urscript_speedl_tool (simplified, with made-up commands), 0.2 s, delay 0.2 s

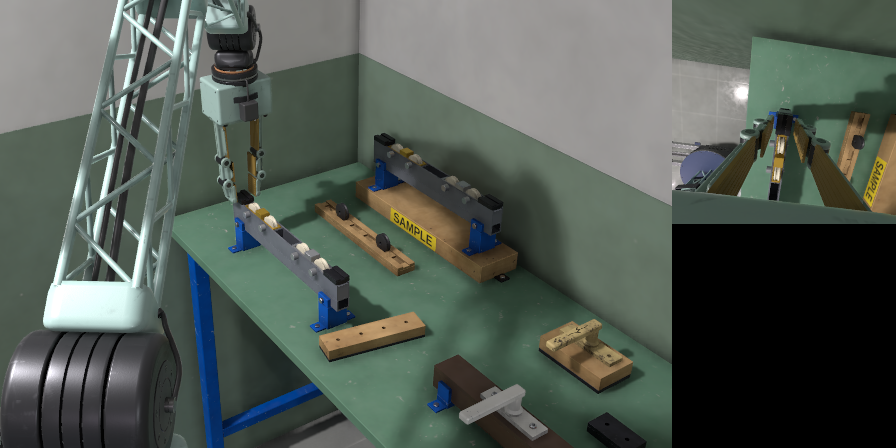R -196 854 1625, 0 100 0, 84 0 55, 41. Base. Camera 991, 0 50 86, 100 0 0

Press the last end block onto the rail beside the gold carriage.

speedl(in_tool([0.003, -0.003, -0.200, -0.01, 0.02, 0.00]), a=5)
rq_move(125)
set_base([0.000, 0.000, 0.00])
